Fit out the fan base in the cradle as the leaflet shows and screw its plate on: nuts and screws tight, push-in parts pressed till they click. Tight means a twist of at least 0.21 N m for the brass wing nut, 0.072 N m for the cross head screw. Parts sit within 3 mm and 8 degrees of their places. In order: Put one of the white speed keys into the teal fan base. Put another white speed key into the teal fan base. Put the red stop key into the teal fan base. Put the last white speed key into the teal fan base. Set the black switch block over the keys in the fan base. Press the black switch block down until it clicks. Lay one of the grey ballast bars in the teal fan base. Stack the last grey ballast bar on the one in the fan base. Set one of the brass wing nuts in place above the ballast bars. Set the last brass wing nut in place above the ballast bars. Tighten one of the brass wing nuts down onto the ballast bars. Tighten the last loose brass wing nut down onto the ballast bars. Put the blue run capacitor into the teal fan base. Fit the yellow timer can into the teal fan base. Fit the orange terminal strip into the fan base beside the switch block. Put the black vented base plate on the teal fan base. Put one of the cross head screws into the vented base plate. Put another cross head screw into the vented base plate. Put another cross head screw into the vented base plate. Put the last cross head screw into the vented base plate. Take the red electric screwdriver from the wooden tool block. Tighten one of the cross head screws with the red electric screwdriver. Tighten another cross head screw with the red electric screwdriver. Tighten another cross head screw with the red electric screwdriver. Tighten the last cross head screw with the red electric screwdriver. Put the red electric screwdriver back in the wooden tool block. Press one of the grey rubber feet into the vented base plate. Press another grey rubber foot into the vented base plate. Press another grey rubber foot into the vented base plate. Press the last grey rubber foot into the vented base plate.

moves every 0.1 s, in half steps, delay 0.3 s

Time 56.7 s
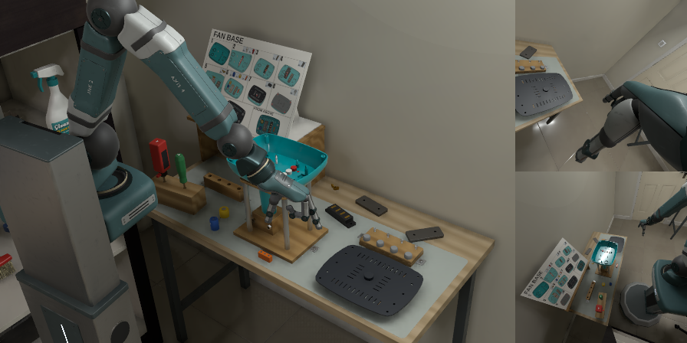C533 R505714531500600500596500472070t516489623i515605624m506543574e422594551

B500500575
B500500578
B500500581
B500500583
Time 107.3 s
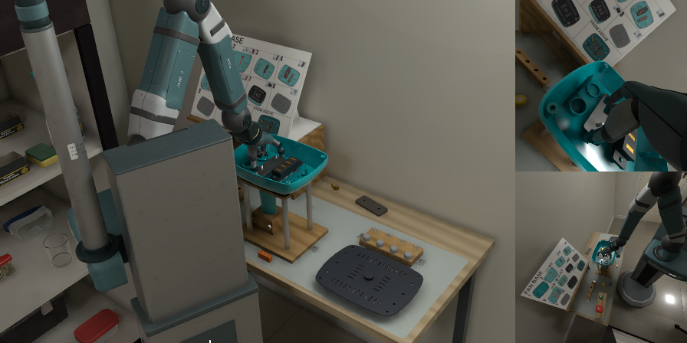C533 R487738624500600495558505581058t515512626i521542563m502628620e455601578

Rt501502500m501496502
R499502498t502505501
Rt502509502
R500500500t501503501
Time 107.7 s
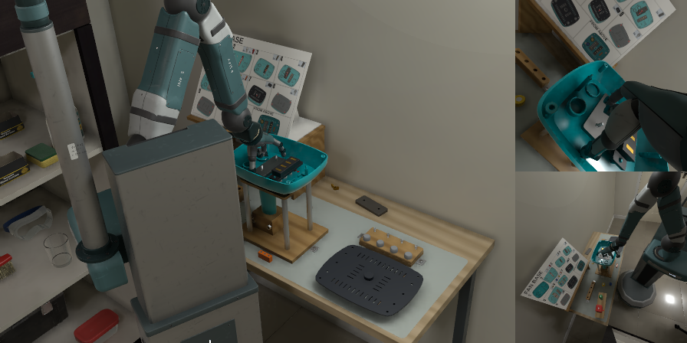C533 R487738624500600495558504581078t511494623i521542563m503633617e455601578

Rt500500501
Rt500497500m501500500
hold
hold
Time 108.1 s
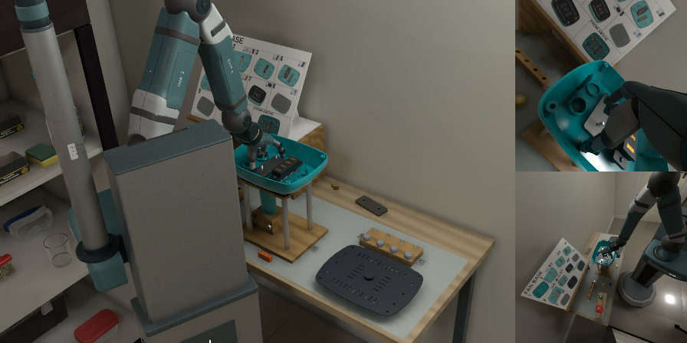C533 R487738624500600495558504581072t513500625i521542563m503630619e456601578

R500494500
R500486500
R500466500
R500446500
R499436498
R499438498
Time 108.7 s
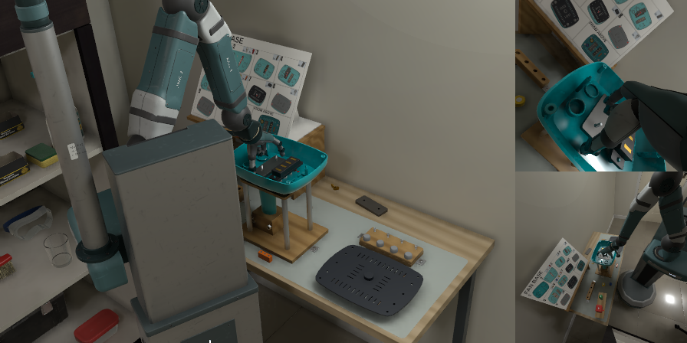C533 R487736624500600495558504581073t513498625i521542563m504630619e455600577

R500462500500500500500
R501486502
hold
hold
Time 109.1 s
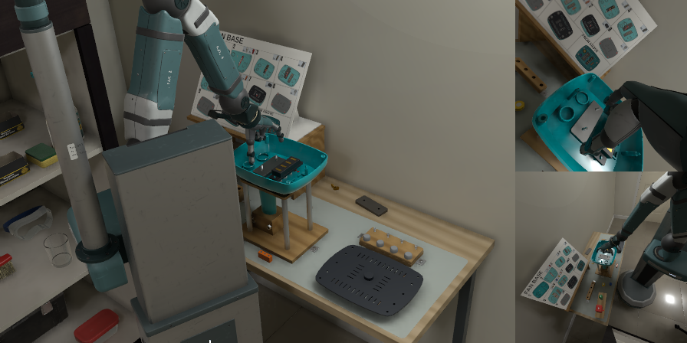C533 R487723624500600495558504581073t513498625i521542563m504630619e447594567

Rt502505500i500495513m499472507
Rt502493500i500502542m500427490
Rt502490499i498530559m502419453
Rt501489498i496567546
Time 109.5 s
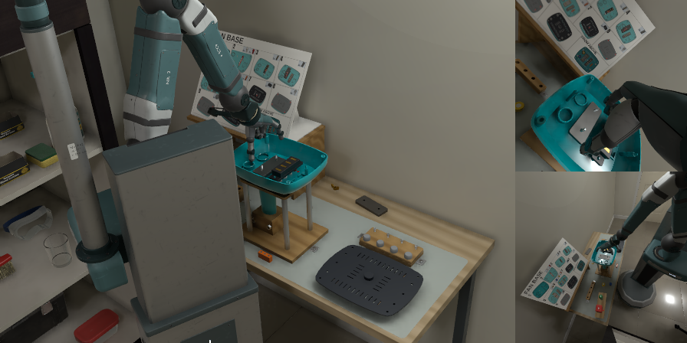C533 R487723624500600495558504581073t513498625i521542564m504630619e445593565

Ri496560520
Ri496534500
Ri498511497
hold
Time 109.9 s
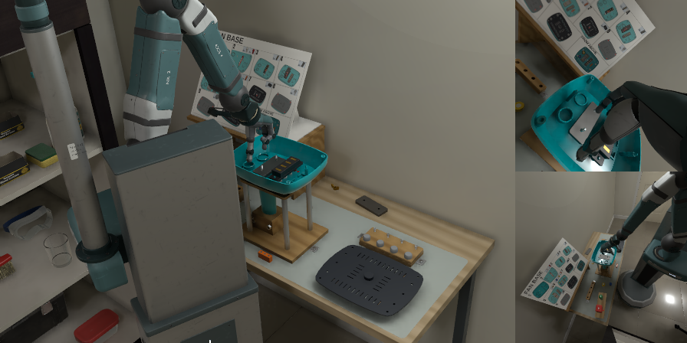C533 R487723624500600495558504581060t515489624i519584628m506545578e445593565

hold
hold
hold
hold
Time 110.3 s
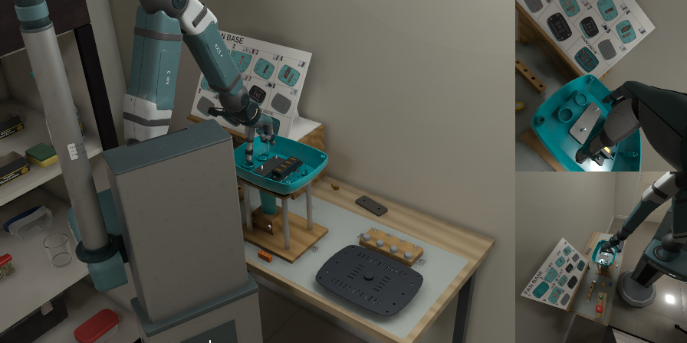C533 R487723624500600495558504581071t515488623i516603625m506544574e445593565

R508474503502502499500t500504501i500497501
R516450509503506501500t500516501i500487501
R532456515504510500500t500516501
R544476524508512499500t500513500i500489500
R535492518506510500500t500502500
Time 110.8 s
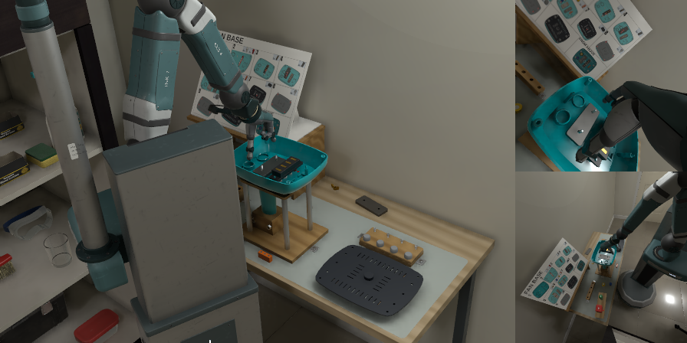C533 R488719625500600496559503581068t515490624i516603625m506544574e444593564

R514498508t500509500i500491500m500500499
Rt500504500i500496500m500499500
Rt500502500i500499500
R502500499t500512499i500488499m500500499 B500500502
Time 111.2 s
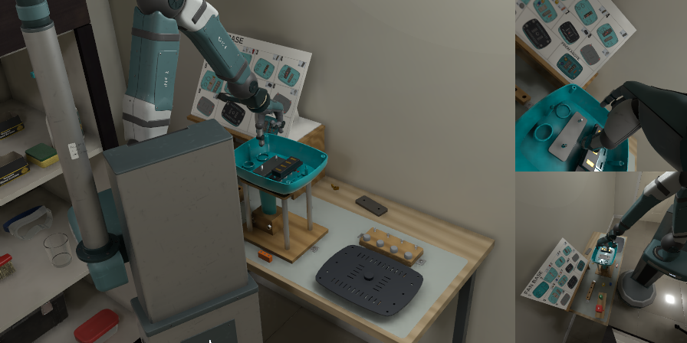C533 R495715629500600500565500576046t515505625i516588626m506544574e444592563

Rt499500500i500499500m500501500 B496500509
Rt500499500 B489500522
R499500498m500500501 B482499536
B476499546
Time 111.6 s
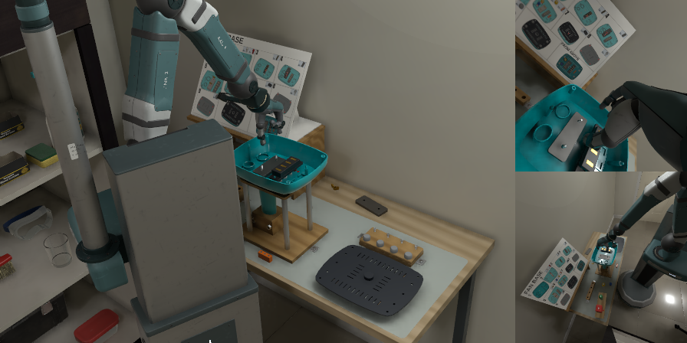C533 R494715629500600500564500577033t515513624i516580625m506543573e444592562

R498500501 B470499554
R498500501500498500500 B467499560
R499498498 B466499565
B467499565
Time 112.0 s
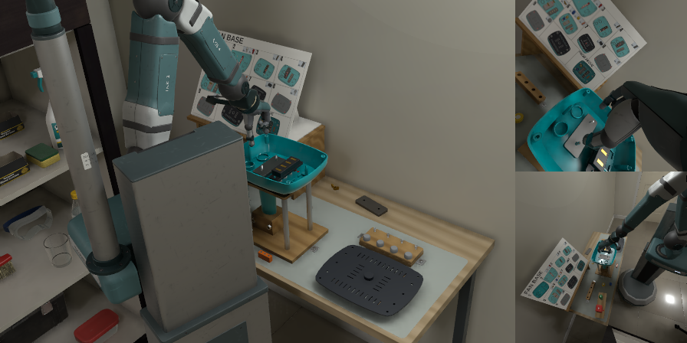C533 R485715628500600500553500585039t515509624i516584626m506544574e444592557

B470499561
B474499552
B480500540
B487500525
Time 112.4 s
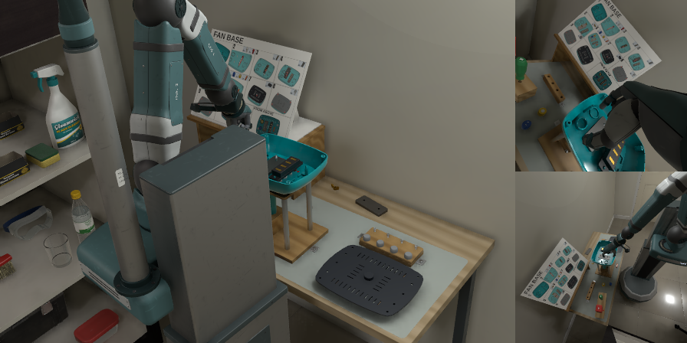C533 R472714624500600500535500594039t515509624i516584626m506544574e446592546

R501502502
R501502502 B496500495
B490501480
B482501463
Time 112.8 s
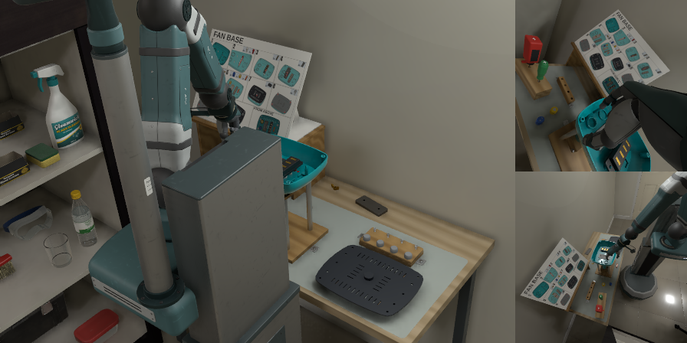C533 R466714621500600500525500597039t515509624i516584626m506544574e449592540

R507498495501502502500 B475502448
B470502436
B466503428
R502498499 B465503425
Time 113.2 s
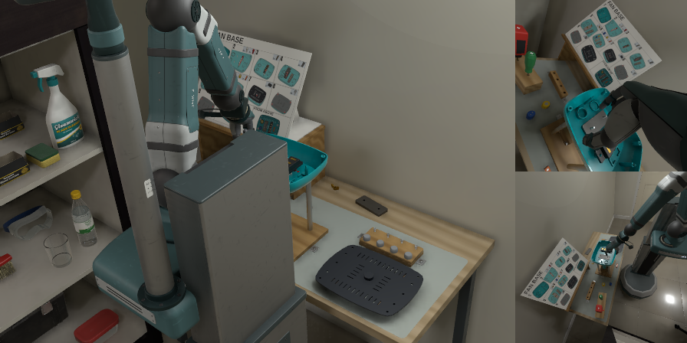C533 R479715616500600500532500595039t515509624i516584626m506544574e454592538

B466503427
B468503433
B472502443
R498500501 B479502456
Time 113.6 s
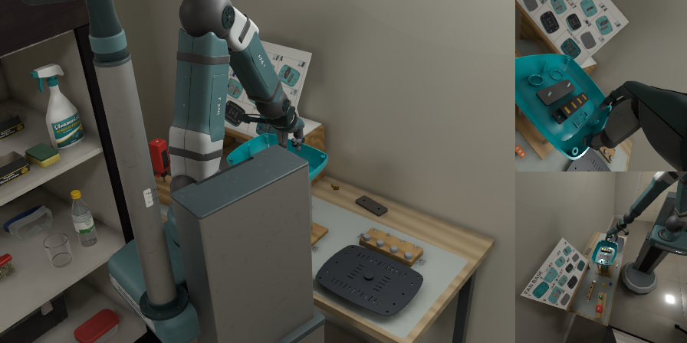C533 R512714599500600500551500586039t515509624i516584626m506544574e470592528

B486501471
B493501487
R498502501
R498500501
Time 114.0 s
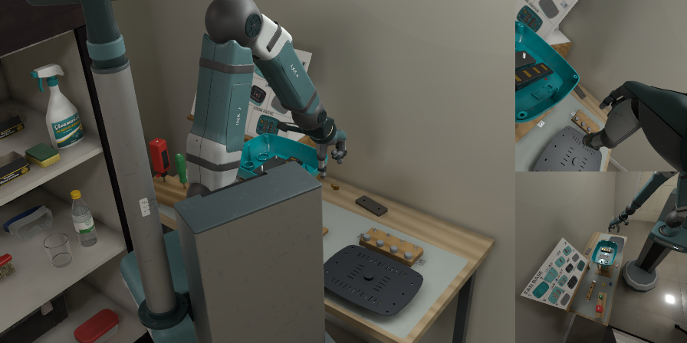C533 R534714581500600501565500576039t515509624i516584626m506544574e484592516

hold
hold
hold
R514494525 B500500500
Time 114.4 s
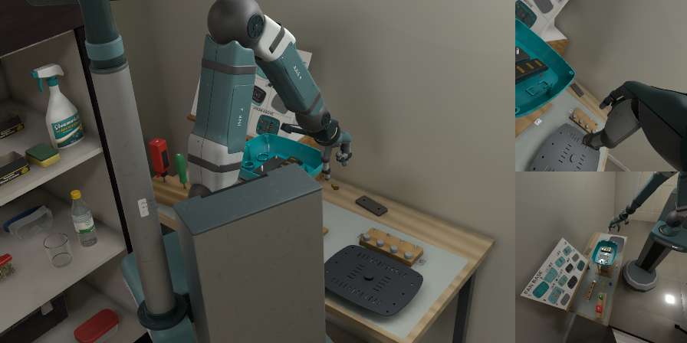C533 R534715581500600500565500576039t515509624i516584626m506544574e484592515

R530494548501500502500
R541516566
R544540575503500501500
R546554579
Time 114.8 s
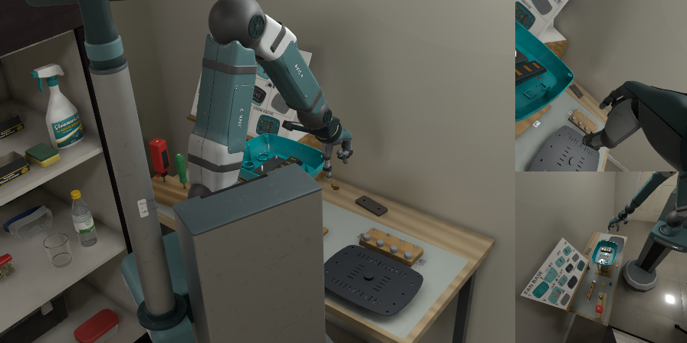C533 R536714584500600501565500576040t515509624i516584626m506544574e484593516

R545560577
R543560576504500499500
R543560576504500499500
R541560576
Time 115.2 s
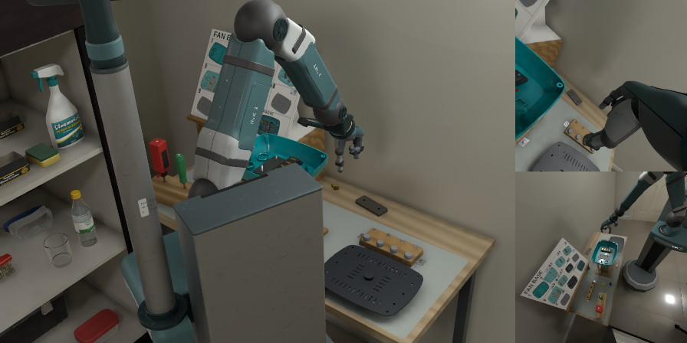C533 R546722600498600501565500576040t515509624i516584626m506544574e495600529

R541560578504500500500
R541562576
R540564575
R538564575504500500500
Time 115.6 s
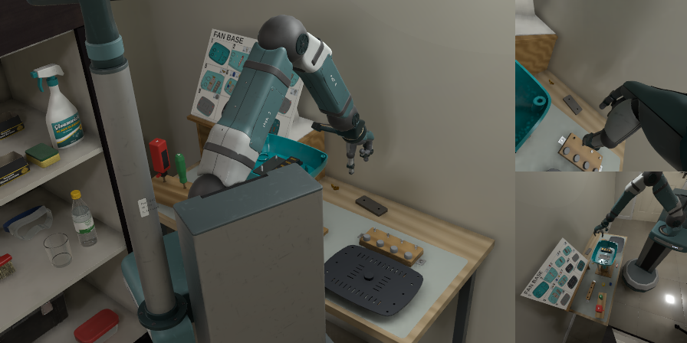C533 R555735616498600502564500576040t515509624i516584626m506544574e505613544

R537566573
R534572570
R531576567504500500500
R523584560
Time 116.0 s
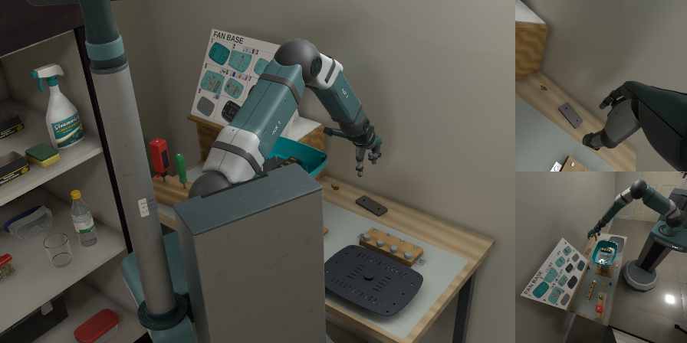C533 R563748632497600504565499576040t515509624i516584626m506544574e512630555

R517588549504500499500
R510584537
R503572525504500499500
R501544513
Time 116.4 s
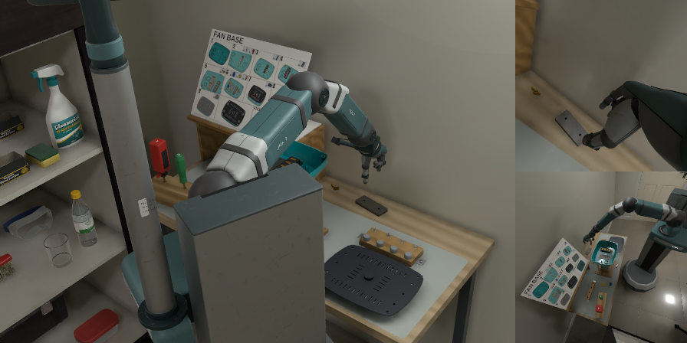C533 R569765646496600505565499576040t515509624i516584626m506544574e516653564

hold
R500502500
R500500500
hold
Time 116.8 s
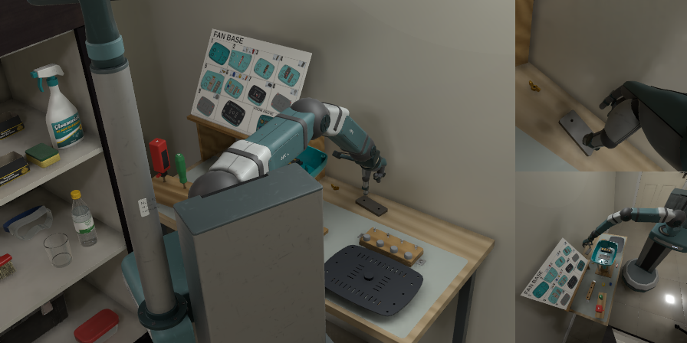C533 R570777651496600506564498576040t515509624i516584626m506544574e517670566

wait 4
R501500497
hold
hold
hold
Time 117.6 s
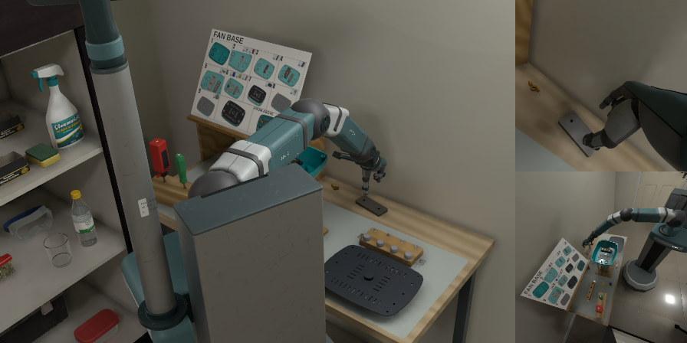C533 R570777651496600507564497576040t515509624i516584626m506544574e517671566

R499512498503506503500
R499526498506514509500
R500536496509520512500
R500540494510522513500
R498548494509520512500
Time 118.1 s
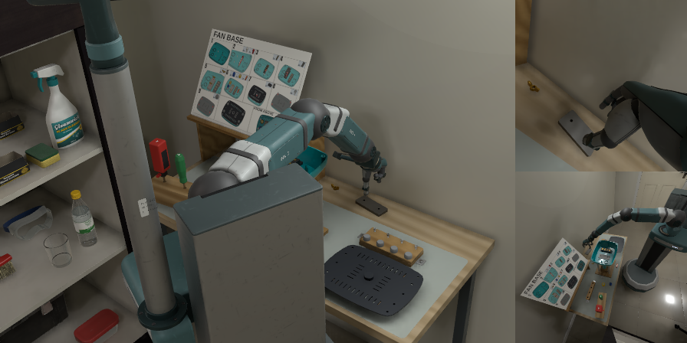C533 R570778650496600508566497575040t515509624i516584626m506544574e517671566

R499552496508516510500
R499548498505510507500
R501538497
R502522499
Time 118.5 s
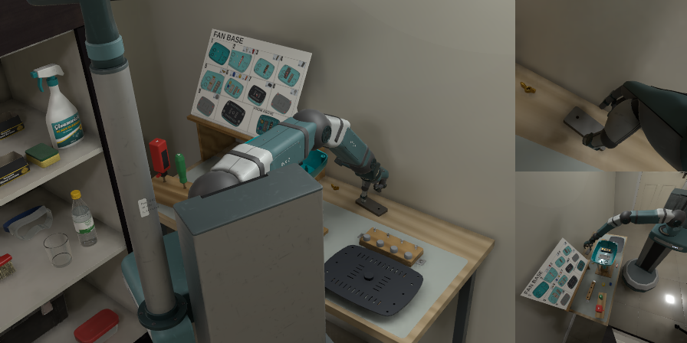C533 R569787650488598515576499565040t515509624i516584626m506544574e517679566

hold
hold
Ri499501500
Rt500507500i500496500
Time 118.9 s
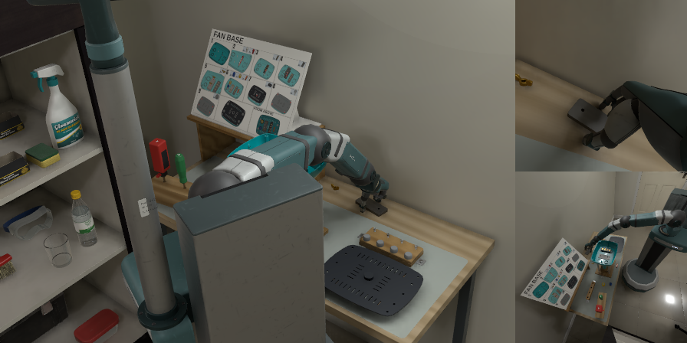C533 R569795649486597518579500561040t515509624i516583626m506544574e517687565

Rt500506500
Rt500505500
Rt500504500i500495500
hold
Rt500504500i500495500
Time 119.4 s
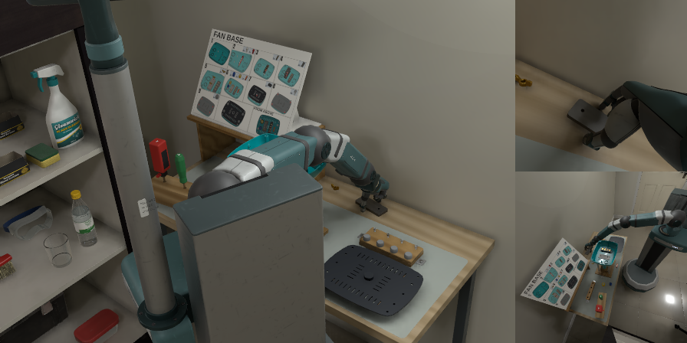C533 R569795650486597518579500561037t516511624i515581626m506544574e517687565

Rt500504500i500495500
Ri500495500
Rt499504500i499494500
Rt499505500i499497500
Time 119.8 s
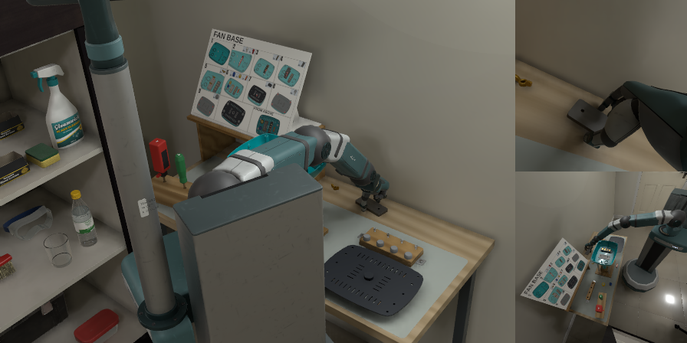C533 R569795650486597518579500561032t516513624i516577626m506544574e517687565

Ri500499500
Rt500505500
Rt500505500
Rt500506500
Rt500503499i500495499
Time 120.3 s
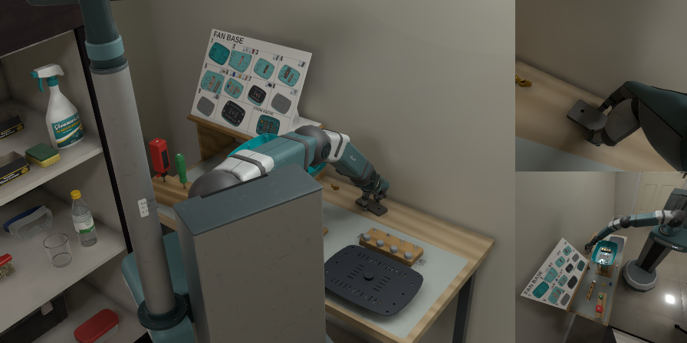C533 R569795650486597518579500561026t515518625i515575626m506544574e517687565

Rt500507498i501491498m500500498
Rt500511498i501487497m500500497
Rm500500497
Ri501489498m500500497
Rm500500497
Rm500500497
hold
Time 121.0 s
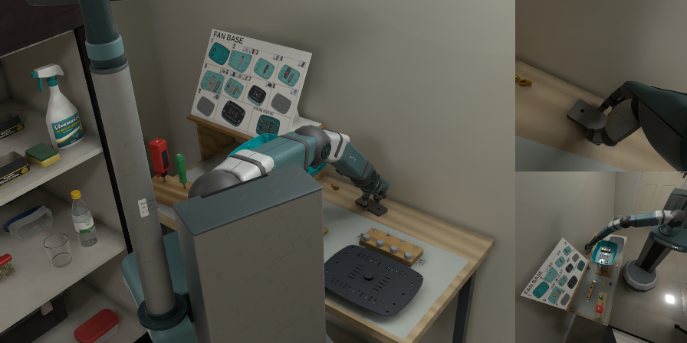C533 R569795650486597518579500561025t516519624i515573625m506544571e517688565

Rm500500497
R499504498499498498500
R499504496496492495500
R499506496493486492500m500500497
R500506496489482489500
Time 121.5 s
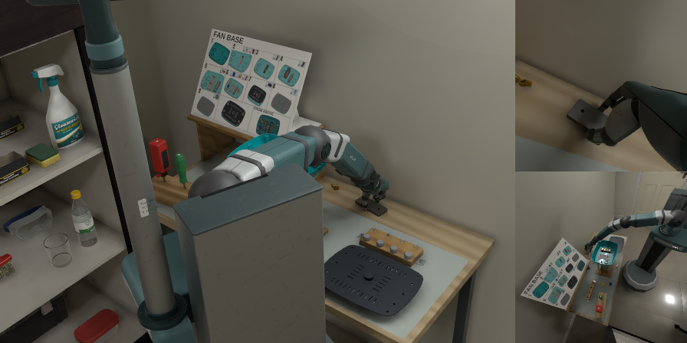C533 R569795650486597518579500561025t516519624i515573625m506544567e517688565

R500506496489480489500
R501506497489478487500t496510498m500501498
R501506497489478487500
R500506496489478487500
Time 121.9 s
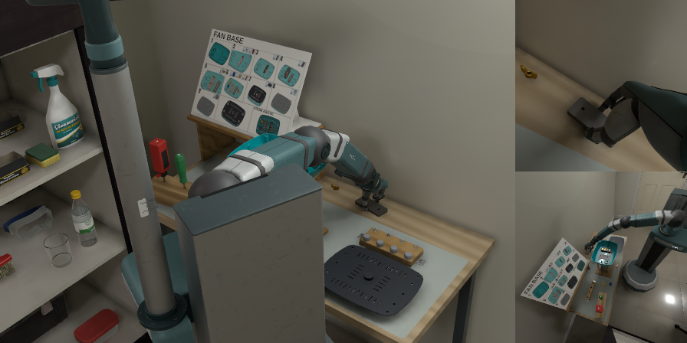C533 R570795649490599511572499569024t519519624i515573625m506544564e517688565

R500506496489478487500
R500506496490478487500
R499506496490478487500
R499506496490478487500
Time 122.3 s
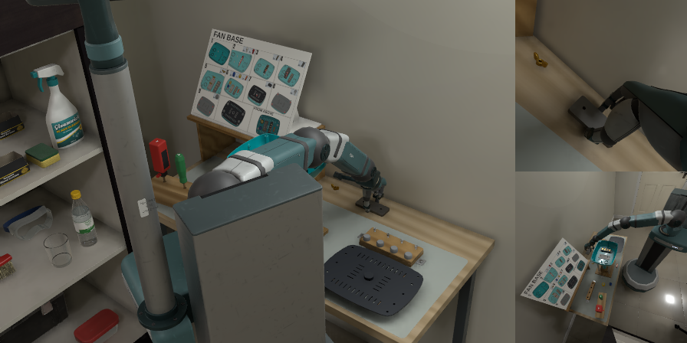C533 R570795648498600502561499579025t517519624i515573625m506545562e517689565

R500506496490478487500
R500506496492478486500
R500506494492478486500t496510499
R500508494492478484500
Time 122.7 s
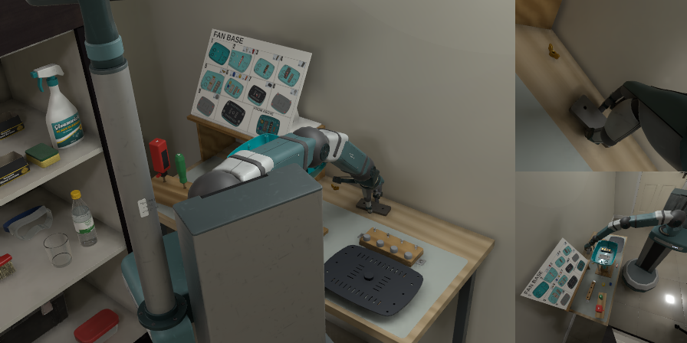C533 R571795648508600497548499588025t517519624i515573625m506545562e516689565

R500508496493478483500
R500508494493478483500
R500508494495478483500
R498508494495480483500
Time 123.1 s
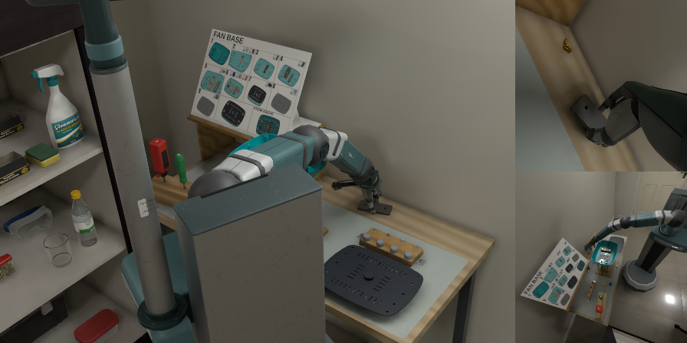C533 R571795647519598493534500594025t516519624i515573625m506545562e516688566

R500508494495480483500
R500508494495480483500
R500508494497480482500
R500508494497482482500
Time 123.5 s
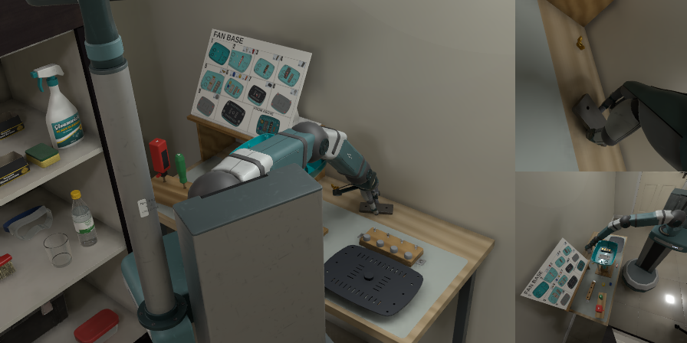C533 R572795646532595494520500598025t514519624i515573625m506545562e516686566

R499508492496482480500
R501508491498482479500
R501508491498482479500t501510498i502488498
R501508491498484479500
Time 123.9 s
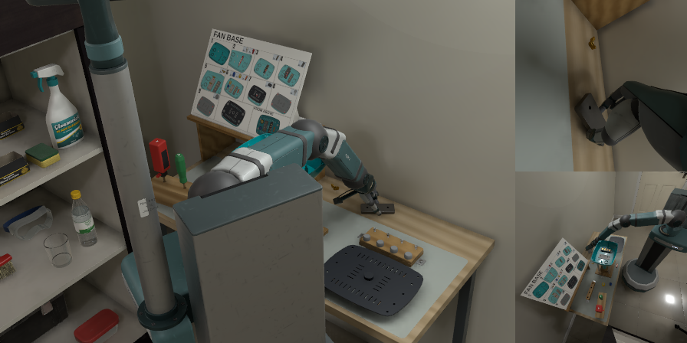C533 R573795646545589498506499600025t514519624i515573625m506545562e516684566

R501508491498484479500
R503508490500486478500
R503508490501486476500
R503508490501486476500
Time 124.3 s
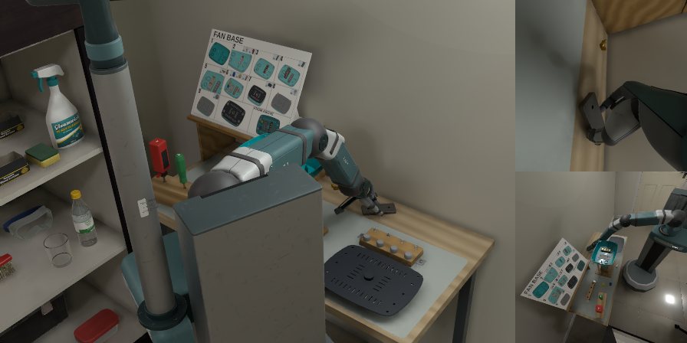C533 R573795644558581504494499600025t514520624i515574625m506545562e516683567

R503508490502488478500
R503508490502490478500
R503508490501490480500
R502506495499494487500
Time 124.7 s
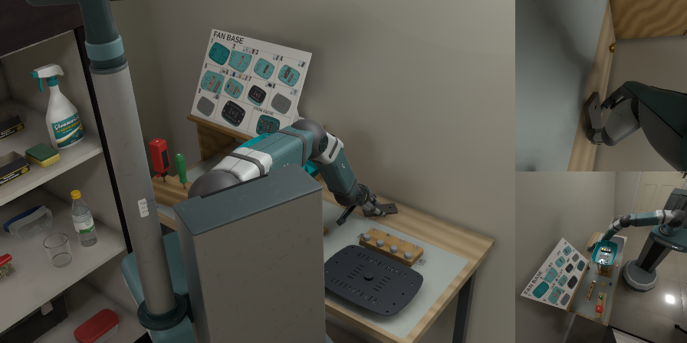C533 R574795643570570512484499599025t514519624i515573625m506545562e516684567

R503504497
hold
hold
R500500500500500500500
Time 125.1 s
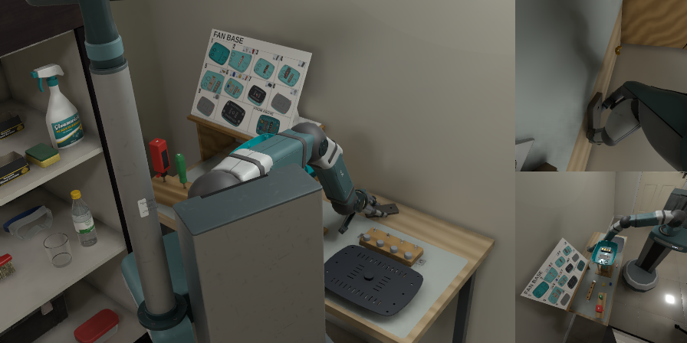C533 R575795643577562516479500598025t514519624i515573625m506545562e516686566

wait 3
R500500500
Rt502510499i501488498
hold
hold
Ri501489498
R502502499t500505499i500495499
R501504497t500499500i500501500
R501504497t500497500i500502500
Rt500495500i500504500
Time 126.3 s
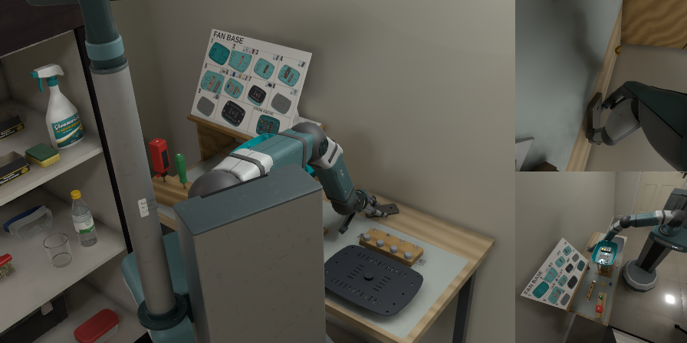C533 R575795643577562516479500598025t515519624i515573625m506545562e516686566

Rt501490500i501509500m500499503
Rt501490500i501510500m500499506
Rt502491500i501509500
Ri501506500m500500506
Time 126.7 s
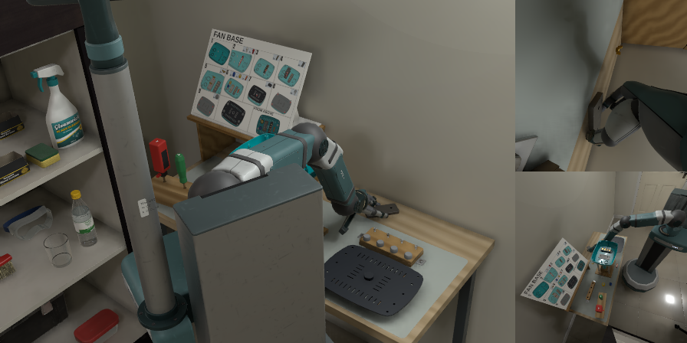C533 R575796642577562516479500598030t514516624i515577625m506545562e516686566

Rm500500506
Rm500500505
R500498500t501504500i500497500
R500494500t501512500i501489500m500500499
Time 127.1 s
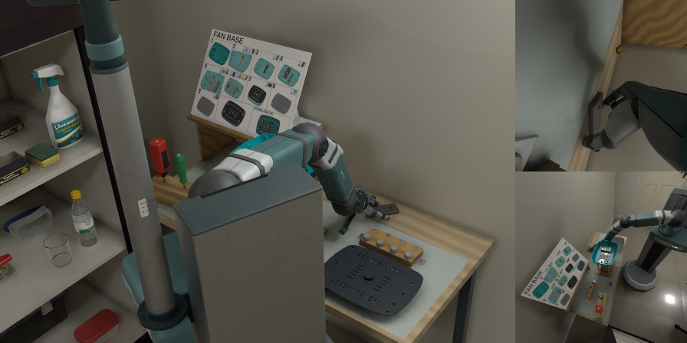C533 R575796642577562516479500598043t514507624i515586625m506544570e516686566

R501480502t501520499i501481499m500500497
R500464500t501522497i501480497
R500466500t499494500i499507500m500500503
R500482500t499486501m500500502
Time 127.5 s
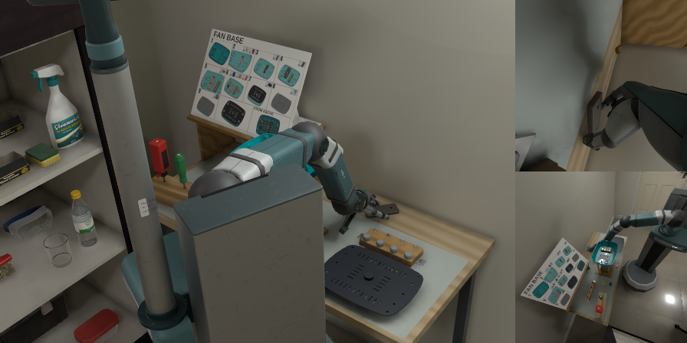C533 R575795642577562516479500598034t515513624i516580625m506544572e516686566

Rm500500502
Rm500500501
hold
Rt501501500i502500500m500498501
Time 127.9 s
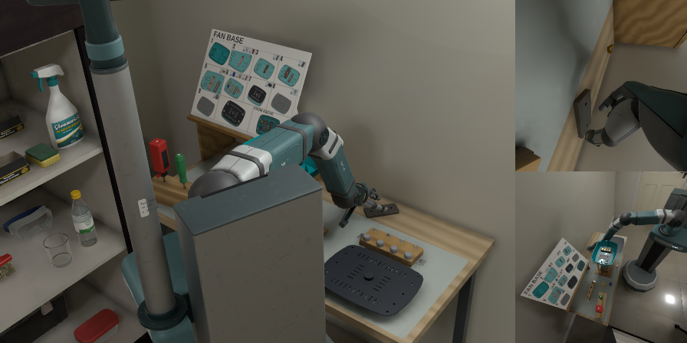C533 R575789642577562516479500598033t515514624i515580625m506544573e516680567

Rt499488500i506488501m500498504
Rt498488500i505491501m499503509
Ri504484498m499503509
Ri503484497m499504509
Ri502484496m500505509
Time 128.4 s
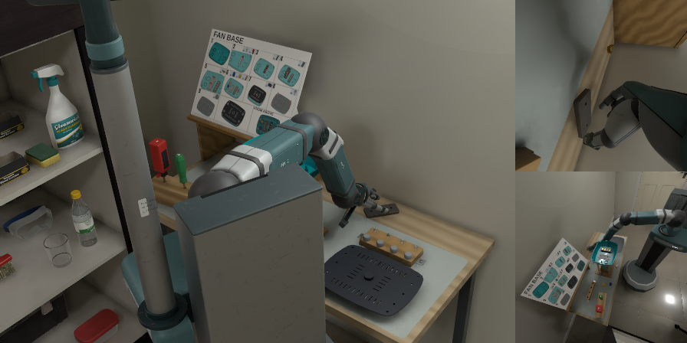C533 R575789642577562516479500598038t515509625i517581626m506542575e516679567

Ri500485495m500506509
Ri499486494m500506509
Ri498486493m500507508
Ri498487492m500508508
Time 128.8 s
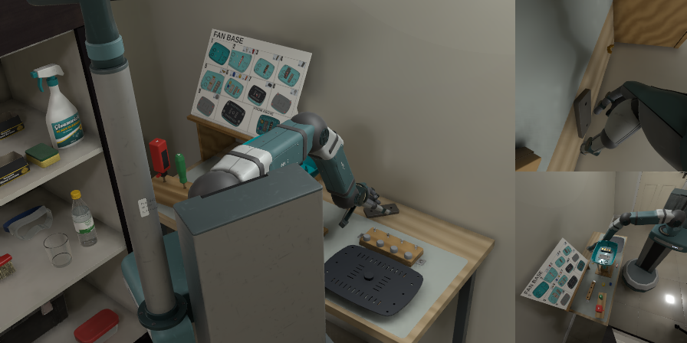C533 R575789642577562516479500598040t513499624i522561623m505546587e516679567

Ri498488492m500509508
Ri498490492m500509507
Ri499493493m500510507
Ri500496494m500511506
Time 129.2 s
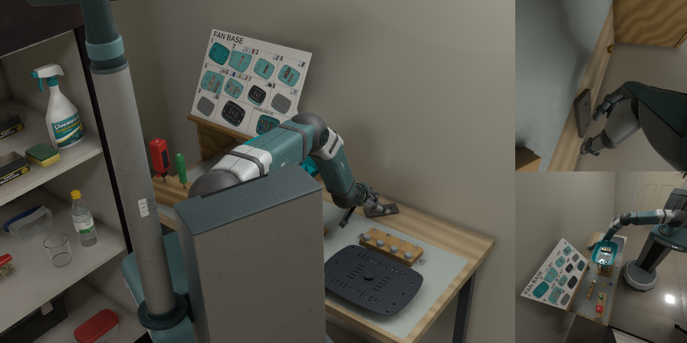C533 R575789642577562516479500598036t513498624i521543615m505555598e516680567

R500498500501502504500i500497495m500511506
R500496500506508510500i500498495m499512505
R499492498512512515500i500498495m499512504
R499492498513512516500i500499496m500513503
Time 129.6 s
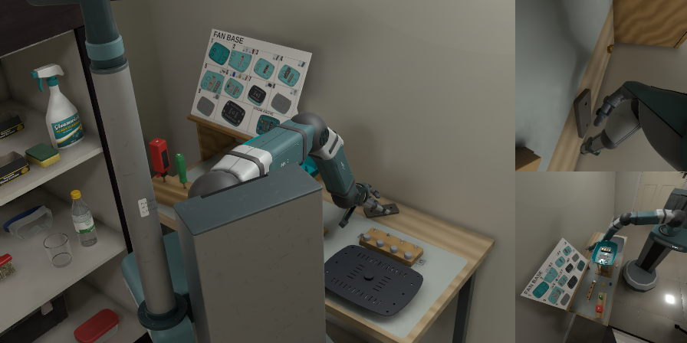C533 R575789642577562516479500598036t513498624i519533606m505567607e516680567

R499490498513512516500i500499496m500513503
R499490498514514518500i500499496m500514502
R499490498514514520500i500499496m500511502
R499492498514516520500i500499496m500509502
